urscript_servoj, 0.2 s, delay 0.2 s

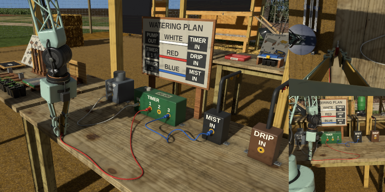R joints 64 40 131 42 14 -142, 319 -477 28, 13 10 -99, 60 -80 0, 13. Torso joints 147. Base. Camera -683 -699 538, 93 -14 -34, -14 -99 1
servoj([1.1214, 0.7036, 2.2939, 0.7335, 0.2368, -2.4824])
rq_move(236)
set_torso([0.147])
set_base([0.000, 0.000, 0.0000])

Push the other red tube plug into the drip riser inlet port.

servoj([1.1199, 0.6672, 2.2043, 0.5951, 0.2910, -2.2145])
rq_move(255)
set_base([0.000, 0.000, -0.0001])
